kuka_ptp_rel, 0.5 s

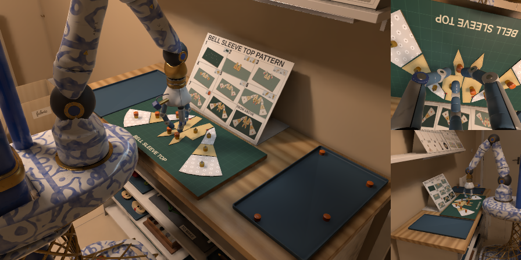R joints 22 14 17 135 -8 32 -68, 372 -35 81, 0 -1 -100, 35 94 0, 23, tips 0 -19 146, 17 10 146, -18 10 146. Torso joints 508. Base. Camera -207 -798 693, 54 63 -55, 76 -65 0

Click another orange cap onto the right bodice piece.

PTP_REL {A1 15.69, A2 2.22, A3 -5.25, A4 -4.23, A5 1.52, A6 1.60, A7 -20.12}
GRIP(24.5)
